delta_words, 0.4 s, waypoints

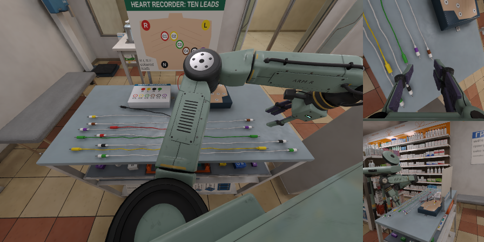R 362 357 320, -18 91 38, 35 -30 89, 48. Base. Camera 1343, 0 76 64, 100 0 0

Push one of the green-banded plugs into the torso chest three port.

R right 75 down 11 near 73 tipnear 16 ccw 17 tipright 12 B500500500
